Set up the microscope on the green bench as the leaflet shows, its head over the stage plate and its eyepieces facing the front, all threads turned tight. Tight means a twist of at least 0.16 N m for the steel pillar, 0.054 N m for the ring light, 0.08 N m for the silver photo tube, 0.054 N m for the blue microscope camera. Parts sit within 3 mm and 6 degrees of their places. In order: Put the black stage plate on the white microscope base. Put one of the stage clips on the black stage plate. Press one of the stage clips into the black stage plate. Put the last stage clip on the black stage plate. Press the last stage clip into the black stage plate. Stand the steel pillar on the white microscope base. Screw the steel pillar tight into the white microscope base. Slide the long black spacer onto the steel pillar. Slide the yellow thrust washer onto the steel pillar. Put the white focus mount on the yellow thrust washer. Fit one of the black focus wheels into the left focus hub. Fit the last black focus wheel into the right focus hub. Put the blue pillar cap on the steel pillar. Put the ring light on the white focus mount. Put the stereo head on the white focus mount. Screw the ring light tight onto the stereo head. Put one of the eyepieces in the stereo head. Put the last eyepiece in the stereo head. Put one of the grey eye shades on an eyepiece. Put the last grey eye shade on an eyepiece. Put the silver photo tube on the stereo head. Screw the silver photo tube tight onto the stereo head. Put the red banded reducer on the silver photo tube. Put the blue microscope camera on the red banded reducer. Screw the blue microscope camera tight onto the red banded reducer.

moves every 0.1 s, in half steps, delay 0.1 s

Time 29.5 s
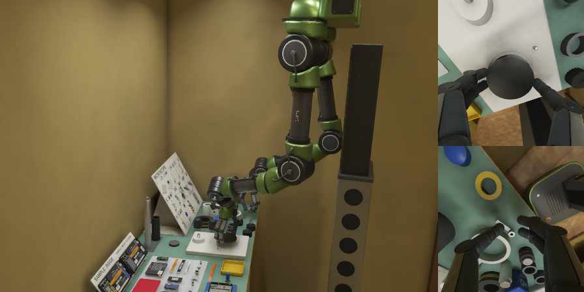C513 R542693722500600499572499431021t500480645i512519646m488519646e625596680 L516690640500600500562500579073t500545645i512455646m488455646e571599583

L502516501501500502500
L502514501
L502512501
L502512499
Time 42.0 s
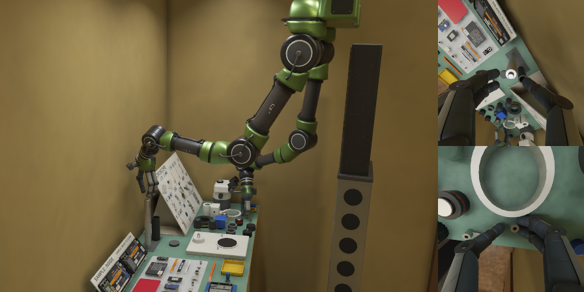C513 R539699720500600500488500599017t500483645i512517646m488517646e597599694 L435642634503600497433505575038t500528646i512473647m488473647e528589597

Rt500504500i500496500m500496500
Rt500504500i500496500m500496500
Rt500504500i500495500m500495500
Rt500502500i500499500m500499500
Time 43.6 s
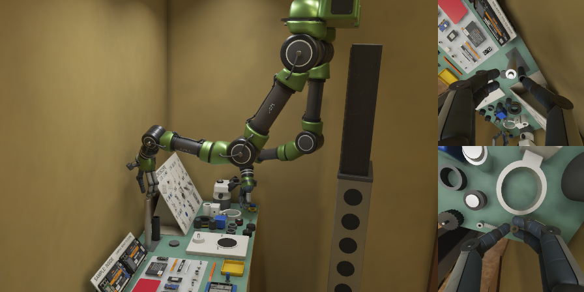C513 R535684715488599503463493593002t500491643i512510646m488509645e606599688 L435642634503600497433505574038t500528646i512473647m488473647e528589597

R459440448512422531500
R457454448512420531500 L500498500
R457466446511418528500
R457476446509418528500
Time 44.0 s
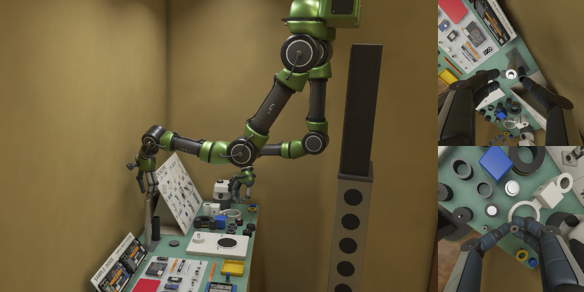C513 R527675705468595499424475561002t500491643i512510646m488509645e610599687 L435642634503600497433505575038t500528646i512473647m488473647e528589597

R459482447507418525500
R460488445506418523500
R462492443506418521500
R463496441507416519500
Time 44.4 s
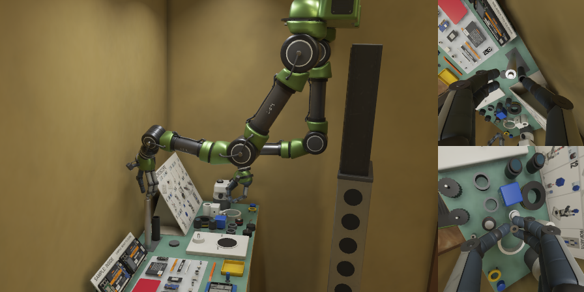C513 R520673697460591487410464524002t500491643i512510646m488509645e609599688 L435642634503600497433505575038t500528646i512473647m488473647e528589597

R465498442508416517500
R467498441508416517500
R470498439508416517500
R474498438508416517500
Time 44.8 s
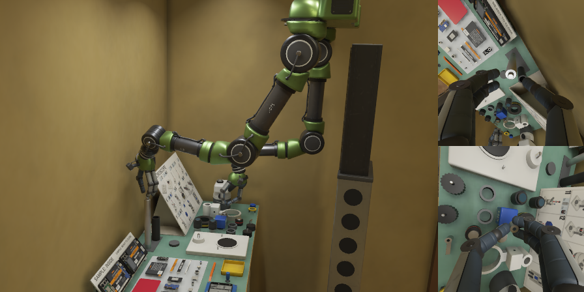C513 R514673686461588471414455478002t500491643i512510646m488509645e605599689 L435642634503600497433505575038t500528646i512473647m488473647e528589597

R474498438510416517500
R477498437510416515500
R479498436511416514500
R482498434511416514500
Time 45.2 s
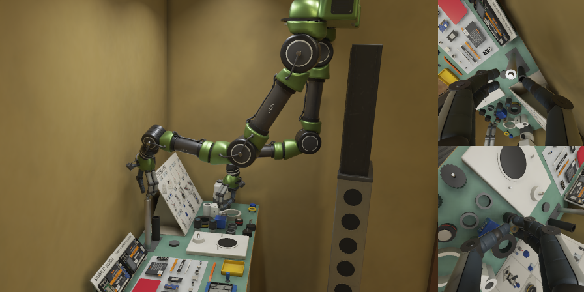C513 R509673674473587458444450434002t500491643i512510646m488509645e600599689 L435642633503600497433505575038t500528646i512473647m488473647e528589597

R484498435511416514500
R486498433511416514500
R486496433511416512500
R489498432513416512500
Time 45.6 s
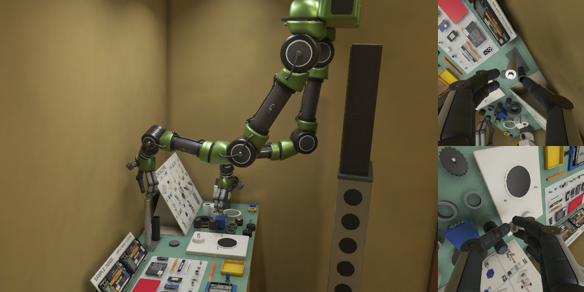C513 R507673664487588454481452414002t500491643i512510646m488509645e595599688 L435642633503600497433505575038t500528646i512473647m488473647e528589597

R490496433513416512500
R493498431513416512500
R493498431516416511500
R495500432516416511500
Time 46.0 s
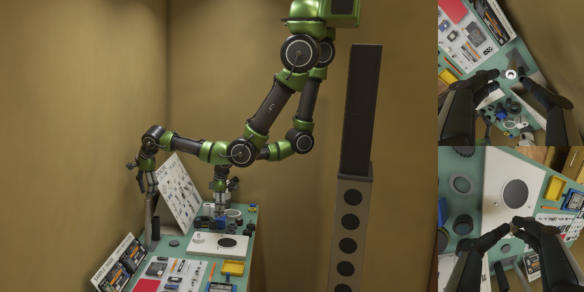C513 R506673651505592460533461414002t500491643i512510646m488509645e590598685 L435642633503600497433505575038t500528646i512473647m488473647e528589597

R497502430518416511500
R499504431518416511500
R499508431517418513500
R501516432518418511500
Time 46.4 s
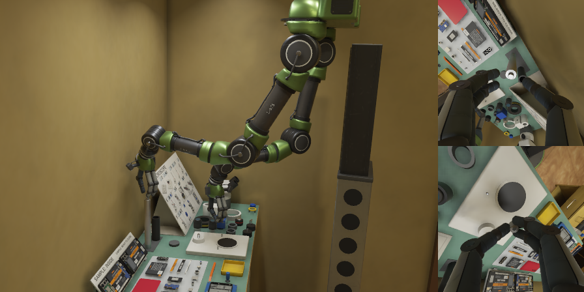C513 R505674641514595473569471434002t500491643i512510646m488509645e586597681 L435642633503600497433505575038t500528646i512473647m488473647e528589597

R503526432518418511500
R503538434518420511500
R503550438518424511500
R504556451514440510500
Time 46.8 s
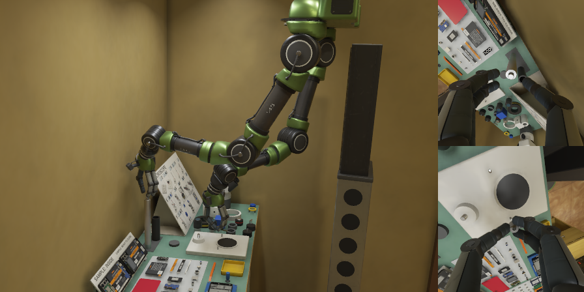C513 R505680630517598491594482470002t500491643i512510646m488509645e582596675 L435642633503600497433505575038t500528646i512473647m488473647e528589597

R503558468508462507500
R504546487503482503500
R504526495
R502510501
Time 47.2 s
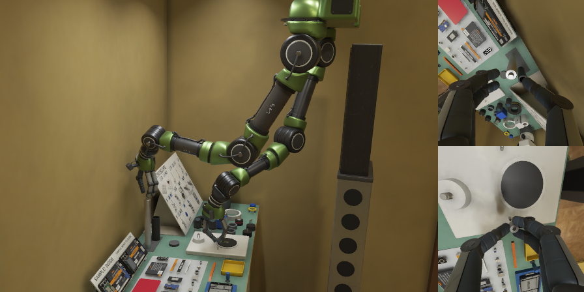C513 R505688626515599498598485487002t500491643i512510646m488509645e578594671 L435642633503600497433505575038t500528646i512473647m488473647e528589597

hold
hold
hold
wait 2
R502500501500498500500
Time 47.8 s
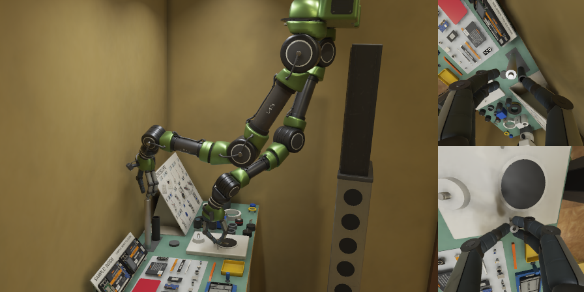C513 R505689626515599498598485486002t500491643i512510646m488509645e578594671 L435642633503600497433505575038t500528646i512473647m488473647e528589597

R502500501500496500500
R502502501
R502502501500494500500
R502502501
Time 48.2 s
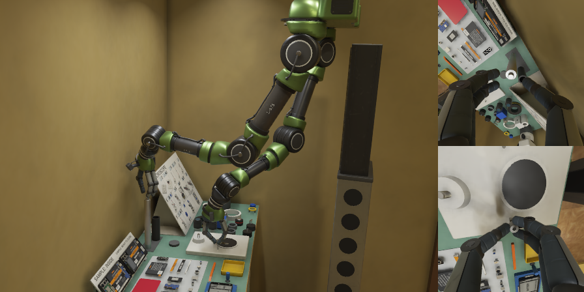C513 R505689626515599498598485489002t500491643i512510646m488509645e578594671 L435642633503600497433505575038t500528646i512473647m488473647e528589597

R502502501501494498500
R502502501501494498500
R502502501
R502502501500494500500
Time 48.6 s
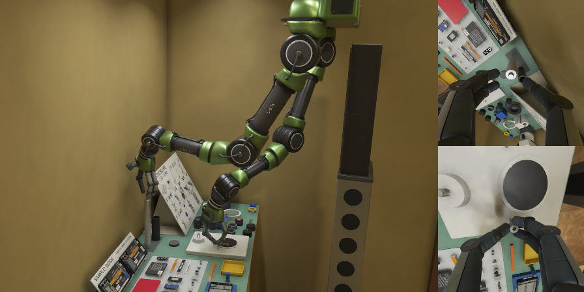C513 R505690626516599499598484492002t500491643i512510646m488509645e577593670 L435642633503600497433505575038t500528646i512473647m488473647e528589597

R502502501500494500500
R502504501500494500500
R502504501501494498500
hold
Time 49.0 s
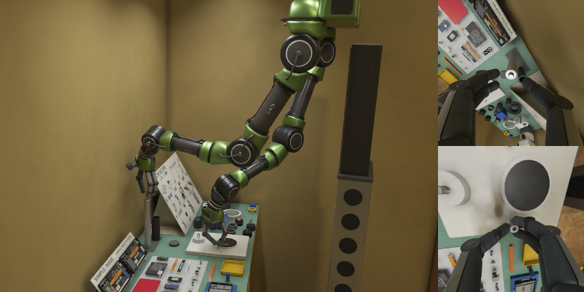C513 R505690626516599500599484495002t500491643i512510646m488509645e577593670 L435642633503600497433505575038t500528646i512473647m488473647e528589597

R502502501500496500500
R502502501
R502504501498498499500
R502506501
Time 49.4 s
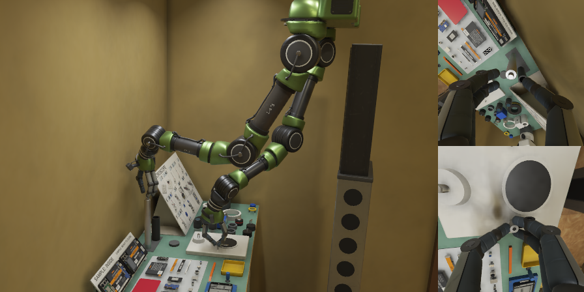C513 R505691626517599500599483497002t500491643i512510646m488509645e576593670 L435642633503600497433505575038t500528646i512473647m488473647e528589597

R502508501
R501512502
R501512502
hold
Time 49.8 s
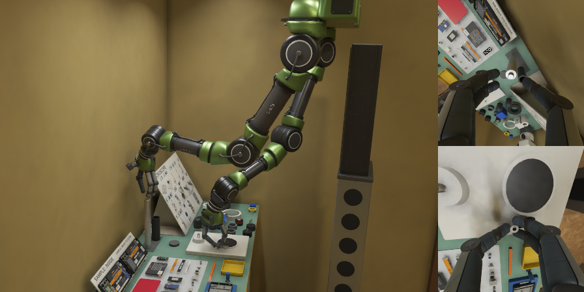C513 R505693626517598500598483497002t500491643i512510646m488509645e575592669 L435642633503600497433505575038t500528646i512473647m488473647e528589597

hold
hold
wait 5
R503498503t500507498i500493498m500495498
Rt500500499i500499499m500500499
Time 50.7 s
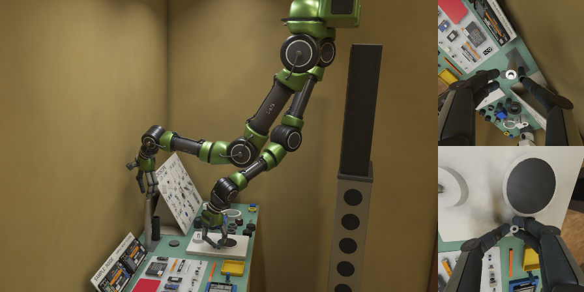C513 R505694626517599500598483497002t500491643i512510646m488509645e575592669 L435642633503600497433505575038t500528646i512473647m488473647e528589597

Rt500493502i500505501m500506501
Rt500490502i500507501m500508501
Rt500491502i500508501m500508502
Rt500495501i500505500m500505501
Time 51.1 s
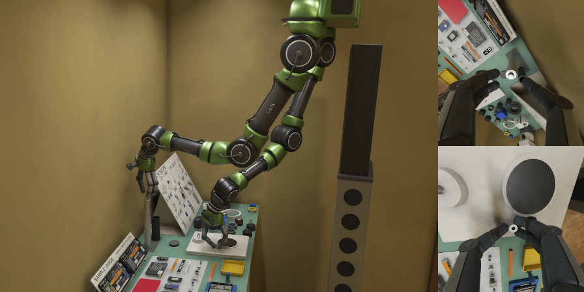C513 R505693627517599500598483497014t500484645i512515647m488515646e575592669 L435642633503600497433505575038t500528646i512473647m488473647e528589597

Ri500502500m500502500
hold
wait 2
R502500501502506501500
R502500501502518501500
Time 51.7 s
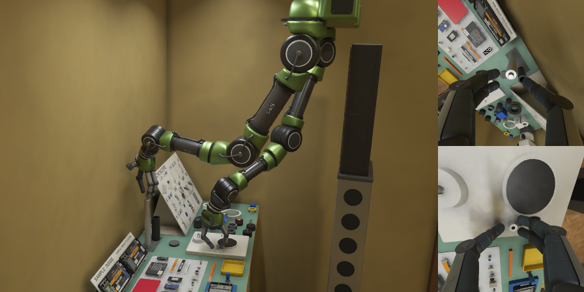C513 R505694627517599500598483497020t500481646i512519647m488518646e575592669 L435642633503600497433505575038t500528646i512473647m488473647e528589597

R502498501500522500500
R502498501500518500500
R503490503
R503474503
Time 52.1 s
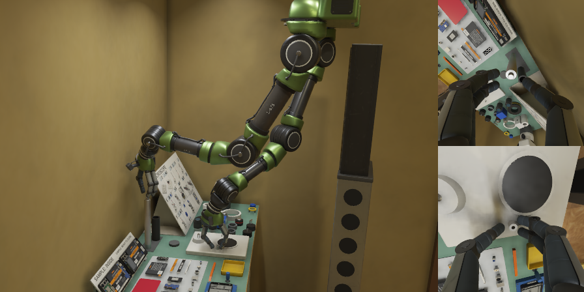C513 R505693627517599498598483486020t500481646i512519647m488518646e574592668 L435642633503600497433505575038t500528646i512473647m488473647e528589597

R513466500500500506500
R532470497502500515500
R547482495502500523500
R556490493500500527500
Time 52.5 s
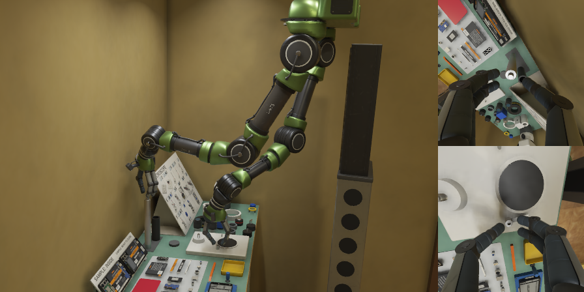C513 R510689626508600499599492486020t500481646i512519647m488518646e582595673 L435642633503600497433505575038t500528646i512473647m488473647e528589597

R545494494502500523500
R528498498
R511500499500500506500
R502500501
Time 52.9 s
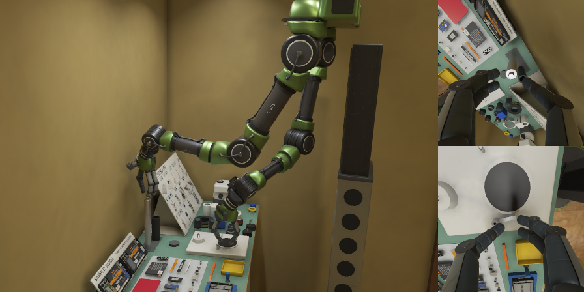C513 R514688626500600500599500486020t500481646i512519647m488518646e590597676 L435641633503600497433505575038t500528646i512473647m488473647e528589597

hold
hold
R503498503498520493500
R503498503493540488500
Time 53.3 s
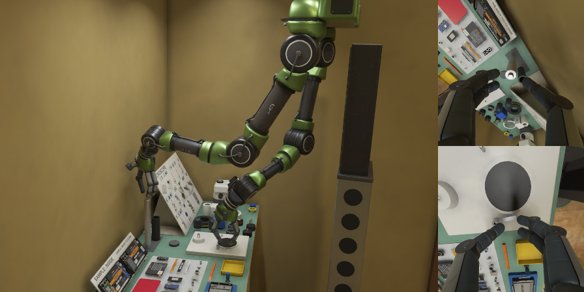C513 R514688626501600499599499484020t500481646i512519647m488518646e590597676 L435642633503600497433505575038t500528646i512473647m488473647e528589597

R501498504491558481500
R500498506490566478500
R500496508488570478500
R500498506488570478500
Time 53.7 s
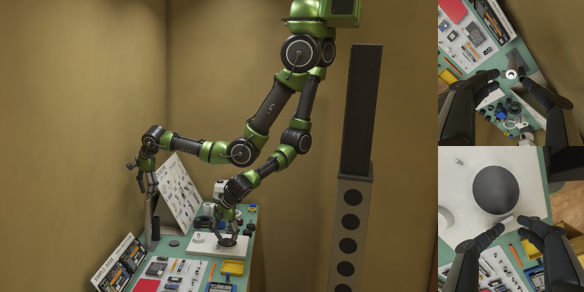C513 R514688626512599489583484446020t500481646i512519647m488518646e584596673 L435642633503600497433505575038t500528646i512473647m488473647e528589597

R500506506490558483500
R501514504494544486500
R503524503496526491500
R504526501
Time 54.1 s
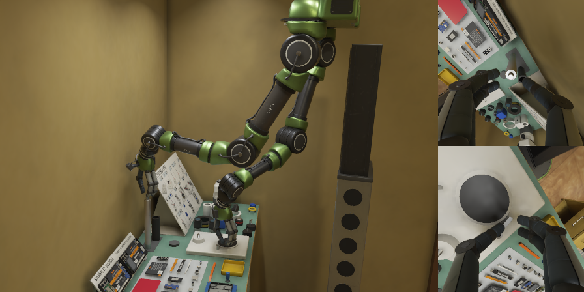C513 R514690627516597482566476429020t500481646i512519647m488518646e579594671 L435642633503600497433505575038t500528646i512473647m488473647e528589597

R506520495
R503510490
hold
R504498495
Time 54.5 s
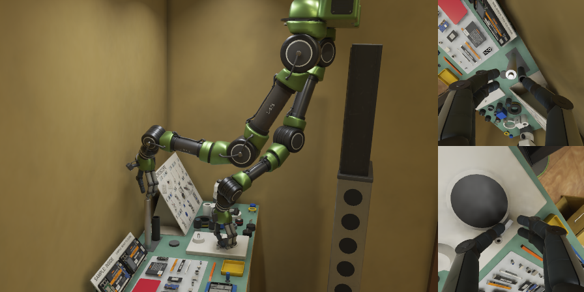C513 R514693626516597482565476428020t500481645i512519647m488518646e577593669 L435642633503600497433505575038t500528646i512473647m488473647e528589597

R504484499499496502500
R504470501501490504500
R502470501505468512500
R502480501510444517500
